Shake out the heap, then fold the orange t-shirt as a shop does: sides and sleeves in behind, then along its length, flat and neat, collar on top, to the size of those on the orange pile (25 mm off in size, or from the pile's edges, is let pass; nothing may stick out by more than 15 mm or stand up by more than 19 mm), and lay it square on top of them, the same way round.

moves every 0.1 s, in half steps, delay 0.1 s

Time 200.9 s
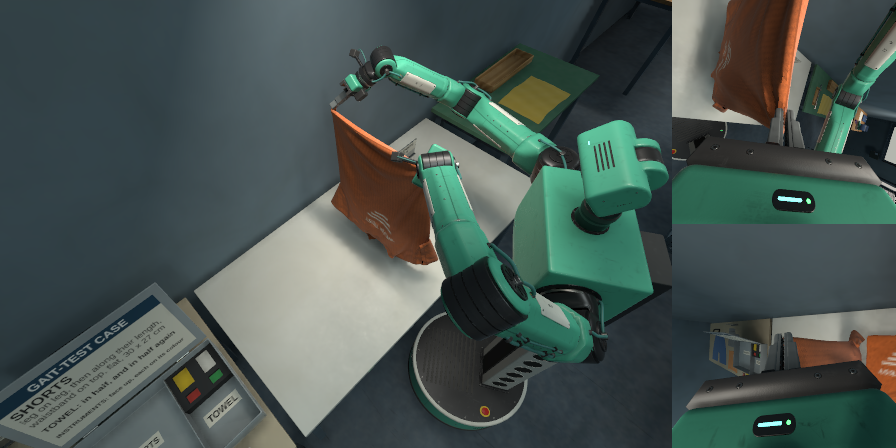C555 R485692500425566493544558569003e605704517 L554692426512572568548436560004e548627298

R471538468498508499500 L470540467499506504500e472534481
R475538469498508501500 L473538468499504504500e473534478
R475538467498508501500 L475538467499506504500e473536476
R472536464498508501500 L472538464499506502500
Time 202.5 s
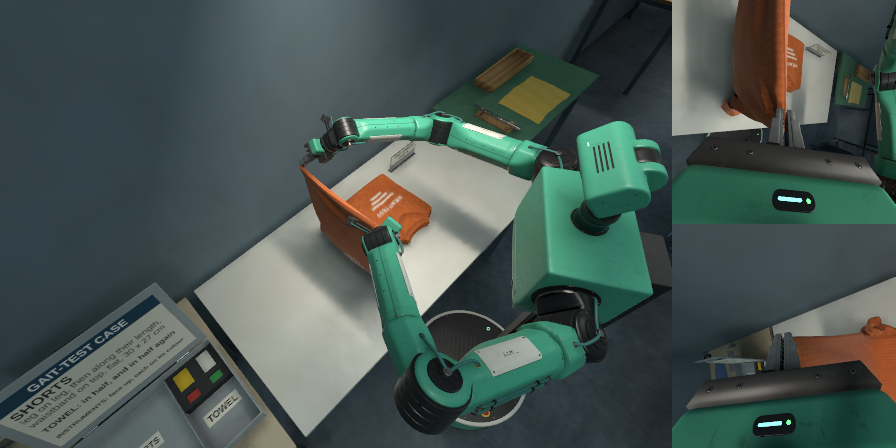C555 R456729470427568506561560551003e581718496 L525728395515575565564443551004e533659272

R475534467498506501500 L475536467499506502500
R477534469498508501500 L475536467501506502500
R477534469498506501500 L475534469501504504500
R477534469500506500500 L477534469499504504500
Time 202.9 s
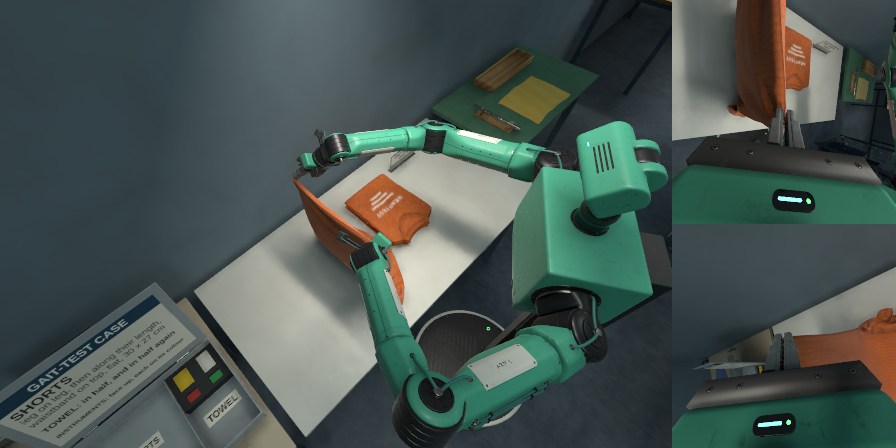C555 R450737462428569509564561547003e575721489 L519737388516575564567444549004e532668266

R480532470499506498500 L477534469499504502500e497528488
R480530470498506499500 L478532471499504502500
R481528474498506501500 L481528474499504504500
R481528476498506501500 L481528476
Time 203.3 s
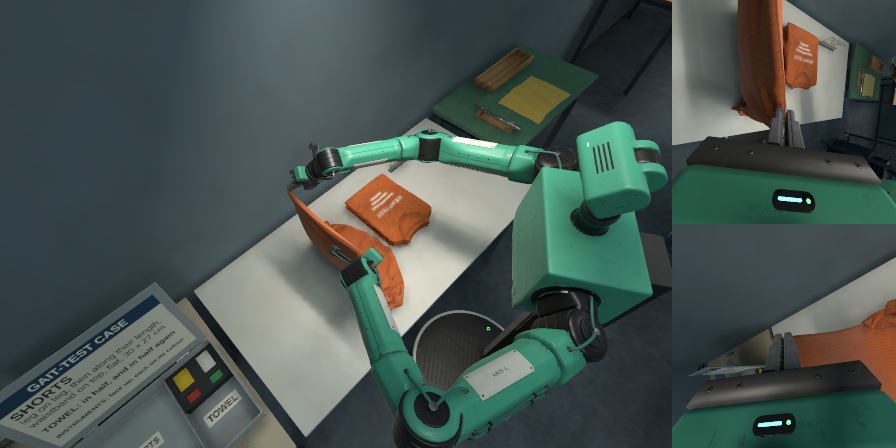C555 R444745456429570511567561543003e570723481 L513745381516576563570446547004e533673263

R484526477498506501500 L483526476499504502500
R486524477 L484526477499504502500
R486522479500504500500 L484522479501504502500
R487520483500506500500 L487520481501504502500
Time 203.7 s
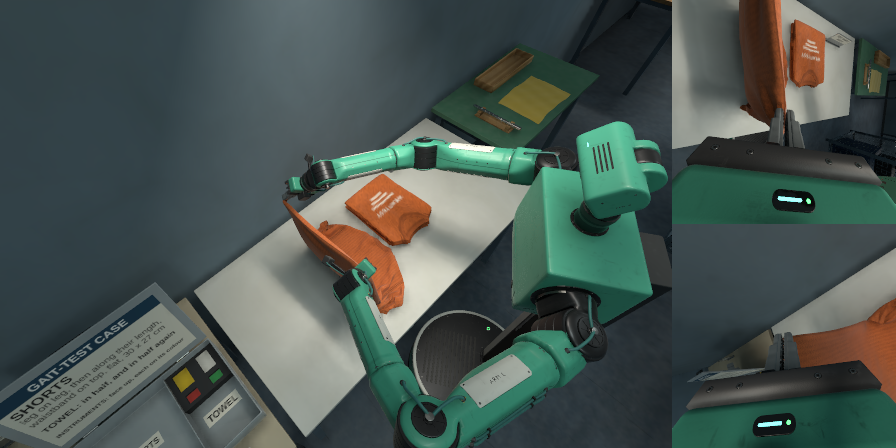C555 R440751451430570513568561540003e566725474 L509751376516576563572447546004e533678260

R489518482498504501500 L490518484
R490516484498504501500 L490518484499502502500
R493514489 L493514488
R495512489500502500500 L493512489
